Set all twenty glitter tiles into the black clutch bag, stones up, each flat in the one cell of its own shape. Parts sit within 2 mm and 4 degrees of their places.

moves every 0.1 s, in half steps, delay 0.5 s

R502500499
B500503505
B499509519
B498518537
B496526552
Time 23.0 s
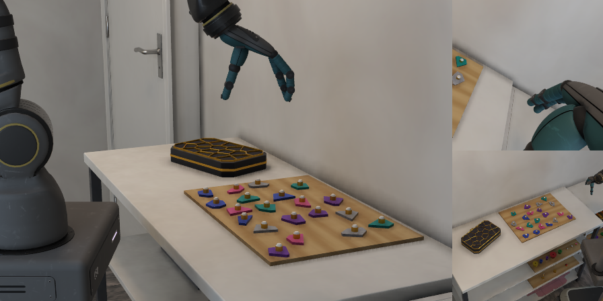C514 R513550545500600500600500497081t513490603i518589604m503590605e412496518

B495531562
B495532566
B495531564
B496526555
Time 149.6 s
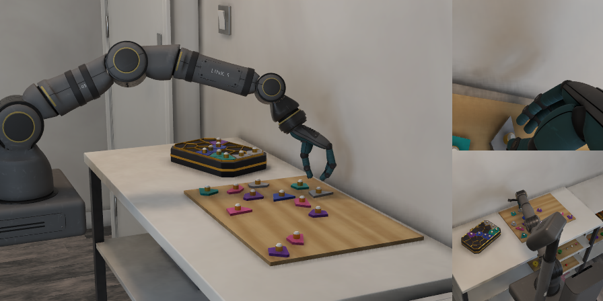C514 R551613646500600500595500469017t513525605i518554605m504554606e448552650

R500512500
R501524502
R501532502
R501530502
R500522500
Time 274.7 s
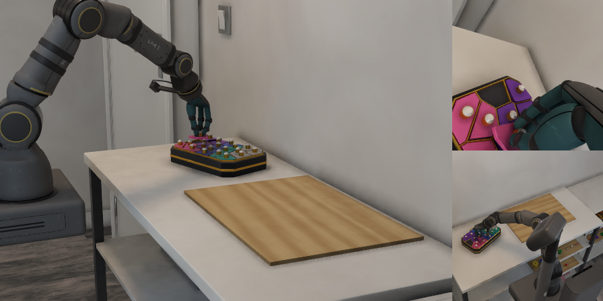C514 R482605728500600499543501590005t513531605i518548606m504549606e430528647

hold
hold
hold
R499506498502504499500
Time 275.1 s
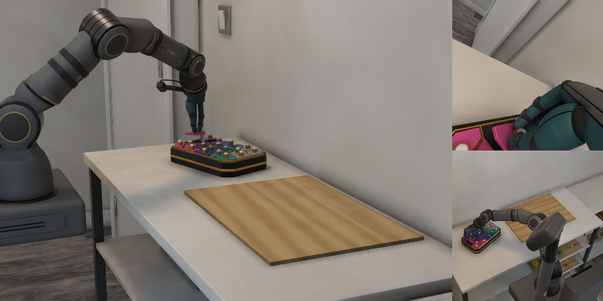C514 R480606738500600499515501599005t513531605i518548605m504549606e438537650

R499514498500508500500
R499520498
R499522498
R500520497500502500500
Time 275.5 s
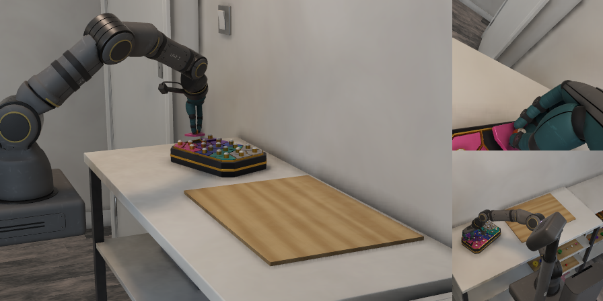C514 R479607739499600500513500599005t513531605i518548605m504549606e439537650

R500516497
R502510499
R502508499
hold
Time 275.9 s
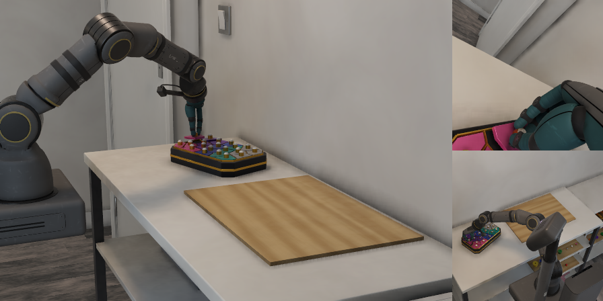C514 R479609739499600500516500599005t513531605i518548605m504549606e438537650

hold
hold
hold
hold
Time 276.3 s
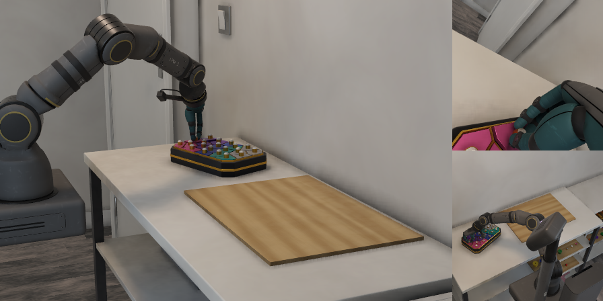C514 R479612739500600500516500599005t513530605i518548605m504549606e439538650

hold
R500500497
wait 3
Rt500504499i500498499m500498499
R502498499t500501500i500499500m500499500
Rt500499500i500501500m500501500
Rt500498500i500502500m500502500
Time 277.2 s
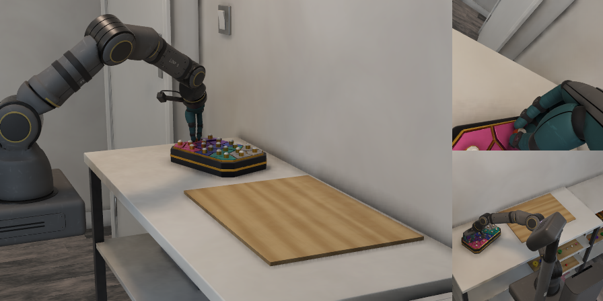C514 R479612739500600500517500599005t513530605i518548605m504549606e439538650

Rt500498500i500502500m500503500
R500496500t500497500i500503500m500503500
R500482500t500495500i500505500m500505500
R500468500i500504500m500503500
R500454497t500498500
R500452497
R499464498
hold
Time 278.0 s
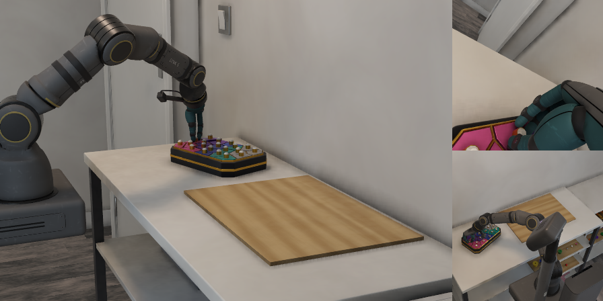C514 R479612739500600500516500599014t513526605i518552606m503553606e439538650

hold
R502498499
hold
hold
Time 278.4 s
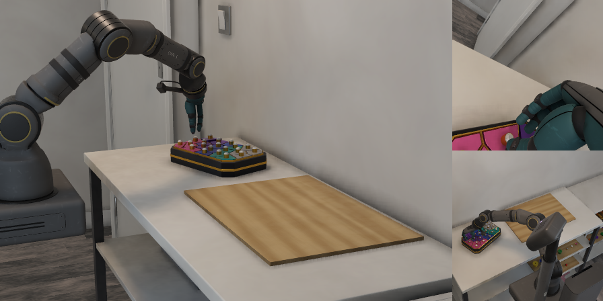C514 R479605739500600500517500599018t513524605i518555606m503555606e437536650

R502482493t499496500i499504500m500504500
R503462485t499490500i499509500m500509500
R505440462t500485500i500514500m500514500
R511426440t500482499i500517499m500517499
R513418415t500481499i500518499m500518499
R516414399t500481499i500518499m500519499
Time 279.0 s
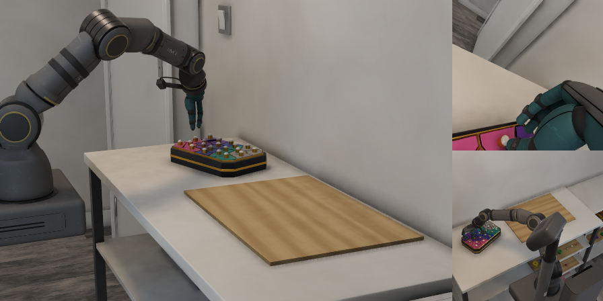C514 R479604739500600500516500599018t513524605i518555606m503555606e437535649

R517420397t500484499i500515499m500516500
R515432403
R511450427i500504499
R508466450
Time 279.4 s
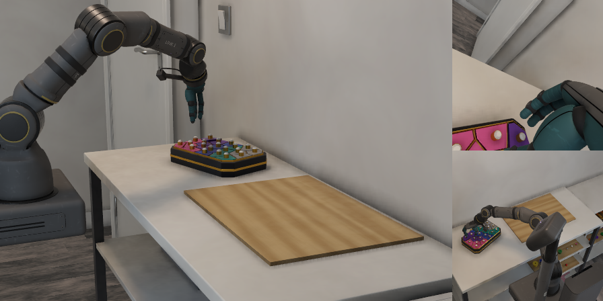C514 R480594733500600500517500599050t513509605i518571605m503570606e433530643

R504482473t500499500i500501500
hold
hold
hold
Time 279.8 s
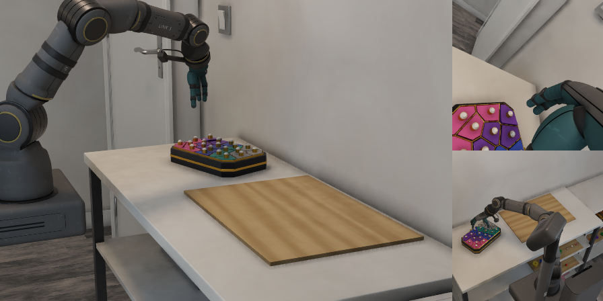C514 R483582717500600500517500599081t513491604i518588604m503588605e426524634

hold
R503500503t500506501i500495501m500495500
R503502507t500512501i500489501m500489500
R504506517t500513501i500488501m500488500
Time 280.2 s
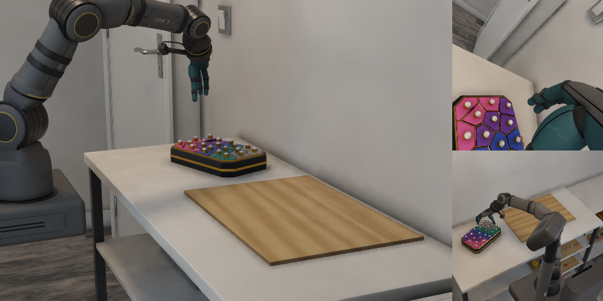C514 R483579712500600500516500599081t512489603i518590604m503589605e425524633

R506512526i500488500m500488500
R507520538t500507501i500489500m500488500
R509526546t500504499i500489500m500488500
R511536555t500502498i500488500m500488500
R512542562t500505499i500488500m500488500
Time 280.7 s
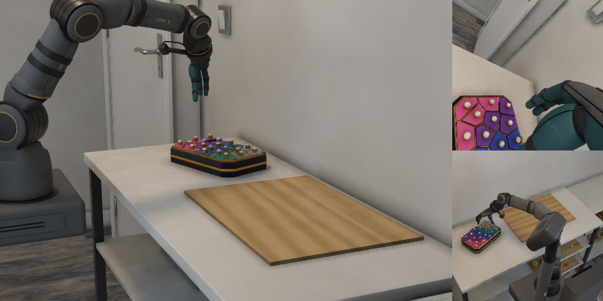C514 R484579713500600500516500599070t512498604i518579605m503580605e426524633

R513550567t500510500i500488500m500488500
R514554568t500511500i500494500m500495500
R514558568t500511500i500496500m500496500
R513558567t500511500i500498500m500498500
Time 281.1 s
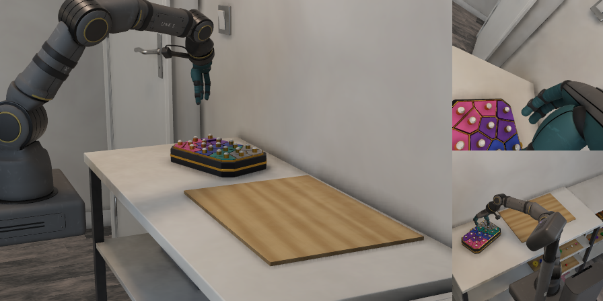C514 R485583720499600500516500599048t513506605i518566606m503566605e430527638

R510558564t500502499i500496499m500497499
R510554556t500501500i500499500m500499500
R509548546t500501500
R506540536t501506499i500498499m500499499
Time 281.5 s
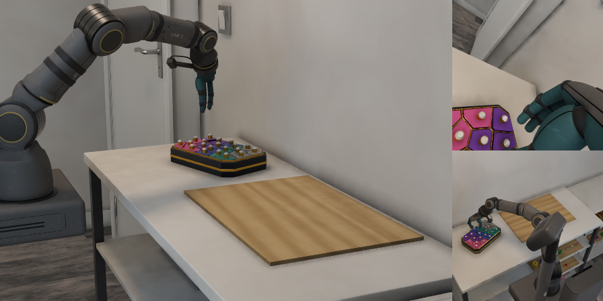C514 R487592731499600500516501599028t513516605i518556606m503556606e436534646

R505528522t500502500i500501500m501500500
R502518509t500503500i500501500m501500500
R501510502m500501501
hold
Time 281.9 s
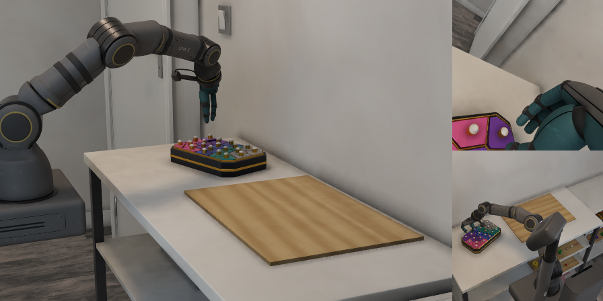C514 R489601741499600500516501599022t512520605i518554605m503554605e440541654

hold
hold
R500512497
R497524497
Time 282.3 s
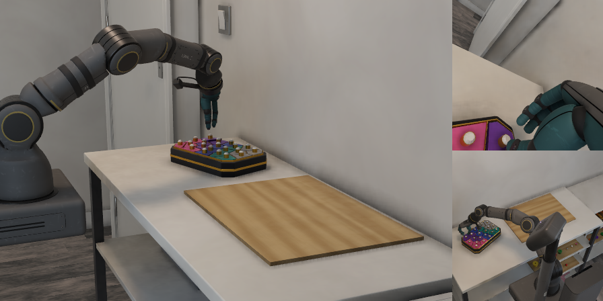C514 R489605744500600500516500599018t513524604i518554605m504554605e442544656

R497532497
R497530497
R500524497
R500516497
R502508499
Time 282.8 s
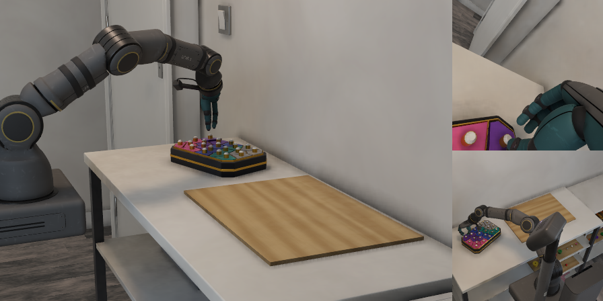C514 R489606744500600500516500599017t513525605i518554605m503555606e442545656

hold
hold
hold
hold
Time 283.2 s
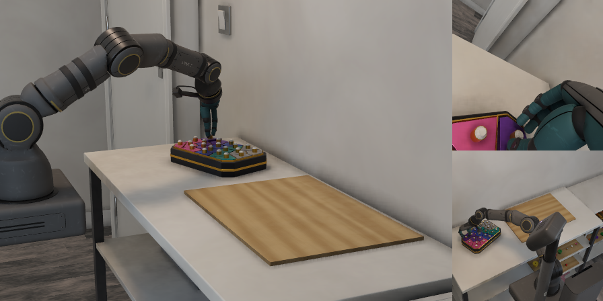C514 R489611744500600500516500599017t513525605i518554605m503555606e443546656

hold
Rt500503500i500498500m500496500
Rt500505500i500495500m500494500
hold
Rt500505500i500495500m500494499
Rt500503500i500495500m500494499
Rt499500500i500495500m500499500
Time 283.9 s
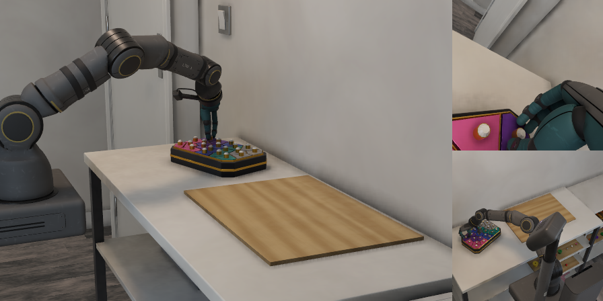C514 R489612744500600500516500599017t513525605i518554605m503554606e443546656

Rt500504498i500498499m500499499
R500500497t500509497i500497498m500498498
R500498497t501508497i500498498
R500490497t500506498m500497499
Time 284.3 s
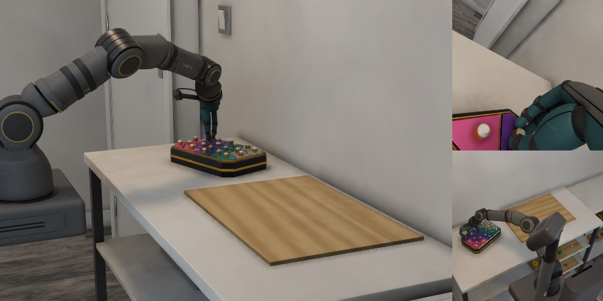C514 R489612744500600500516500599008t513529605i518549606m503548606e443546656

R500482500t500505499
R500472500
R501468502
R501476502
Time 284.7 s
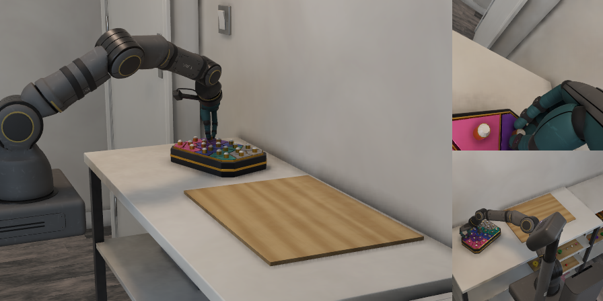C514 R489612744500600500516500599006t513530604i518548605m503549605e443546656

hold
R500494500
hold
Rt500506499
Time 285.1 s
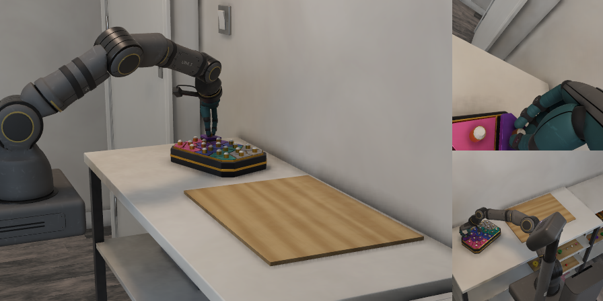C514 R489608744500600500516500599006t513530605i518548605m503548606e442545656

Rt500506498
R500504497i499497499
R502512496502498499500
R502520496t500506498
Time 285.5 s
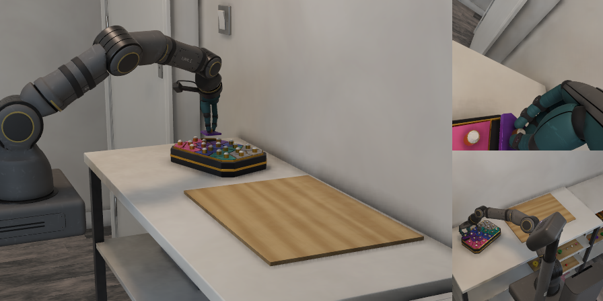C514 R489607744500600500516500599006t513530605i518548605m503548606e442544656

R500522497
R502520499500498500500
R502516499
R502512499
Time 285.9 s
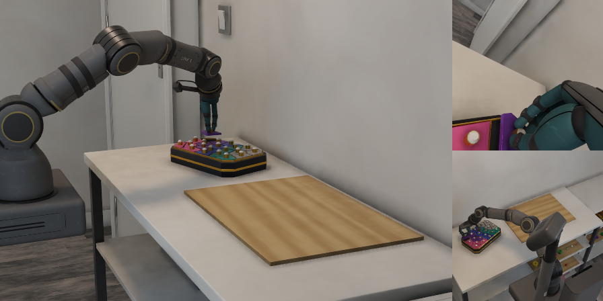C514 R489607744500600500516500599006t513530604i518548605m503548606e442545656

R499508498
R502508499
Rt500507498
R502500499
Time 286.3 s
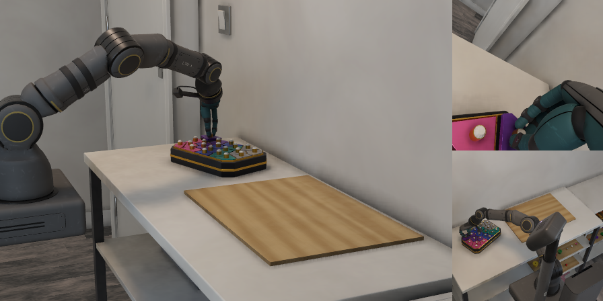C514 R489611744500600500515500599006t513530604i517549605m503548606e443546656

hold
Rt500506499i500498500
hold
Rt500504499
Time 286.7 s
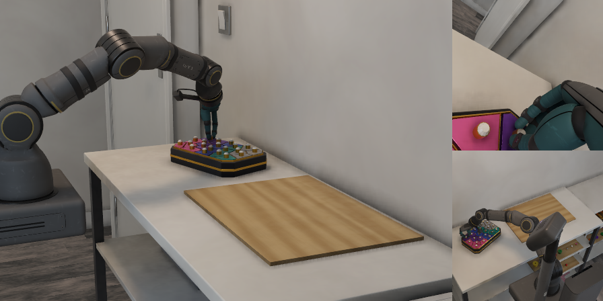C514 R489612744500600500515500599006t513530604i517548605m503548606e443546656

Rt500501499i500499499m500499499
R500498500t500499500i500500499m500501500
Rt500499500i500501500
Rt500498500i500502500m500502500
Rt500498500i500503500m500503500
R500496497t500496500i500504500m500504500
R500484497t500497500i500503500m500505500
R500468497m500503500
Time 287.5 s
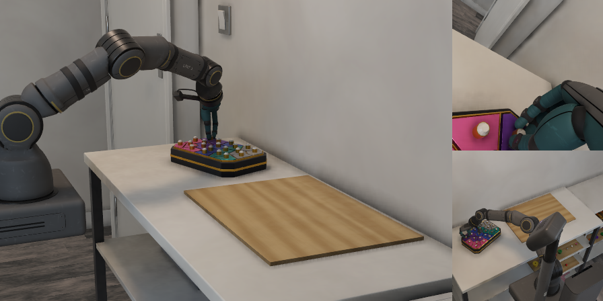C514 R489612744500600500515500599009t513528605i518549605m503549606e443546656

R500456500
R500452500
R500464500
Ri500501501
hold
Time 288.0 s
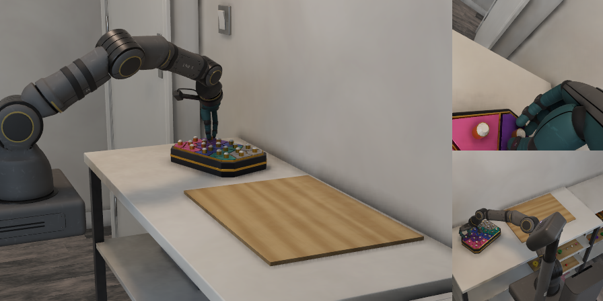C514 R489611744500600500515500599016t513525605i518553605m503554606e443546656

Ri500501500
Rm501500500
hold
R499490496t500495500i500505500m500505500
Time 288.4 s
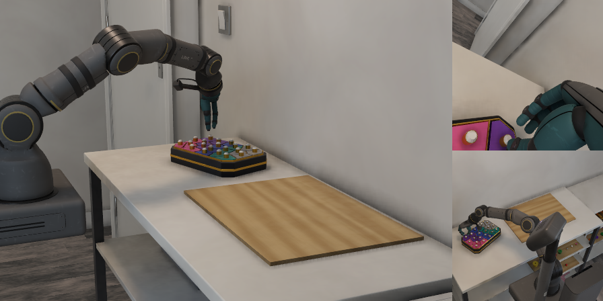C514 R489604744500600500515500599017t513524605i518553605m503555606e441544656

R497474490t500490500i500510500m500510500
R488452476t500485500i500515500m500515500
R478434456t500482500i500517500m500517500
R466420435t500481500i500518500m500518500e464434436
R456412414t500481499i500518500m500518500e449426421
R453414407t500484498m500516499
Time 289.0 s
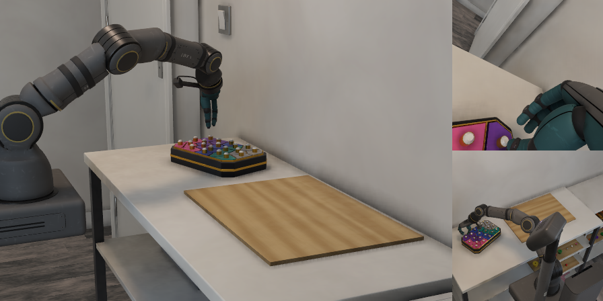C514 R489603744500600500515500599022t513522605i518557605m503557606e441543656

R453424407i500509498
R460442422
R470460444
R481476467498500501500
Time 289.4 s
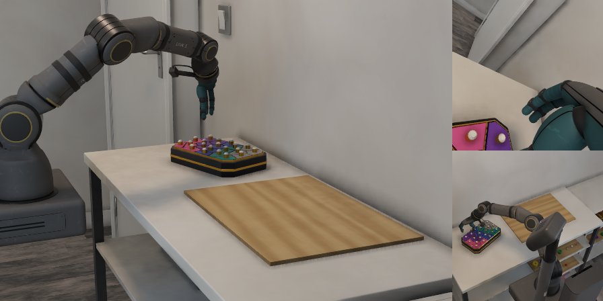C514 R485592737500600501515499599063t513502605i518577606m503577606e436533647

R492488483i500503499
hold
hold
hold
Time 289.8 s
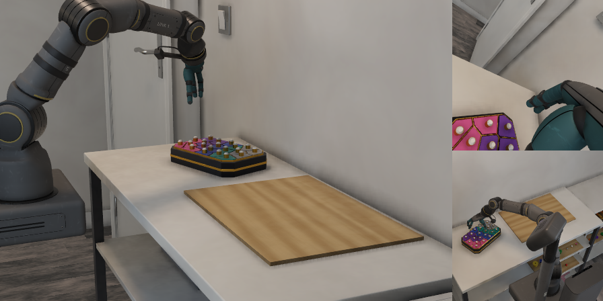C514 R478581722501600501515499599081t513489603i518586605m503590605e425524636

hold
hold
hold
hold
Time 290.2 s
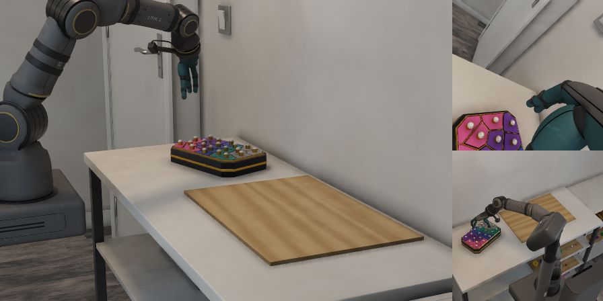C514 R476578720500600500515500599081t513489603i518588605m503590605e423523635

hold
hold
hold
hold
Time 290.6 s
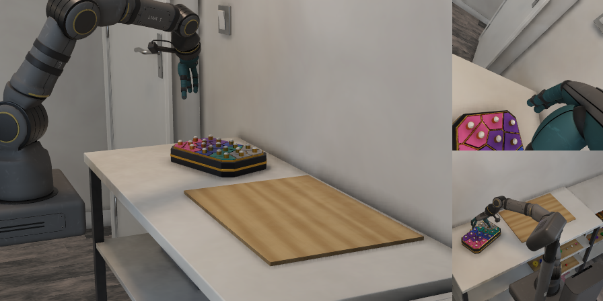C514 R476578720500600500515500599081t513489603i518588605m503590605e423523635

hold
hold
hold
hold
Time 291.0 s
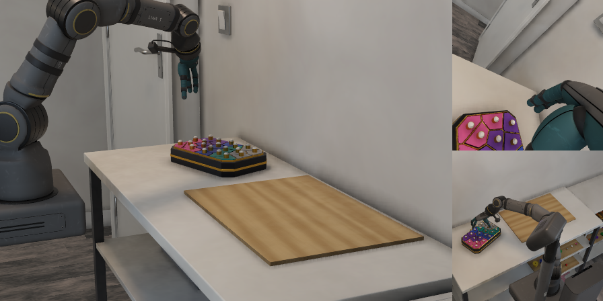C514 R476578720500600500515500599081t513489603i518588605m503590605e423523635

done
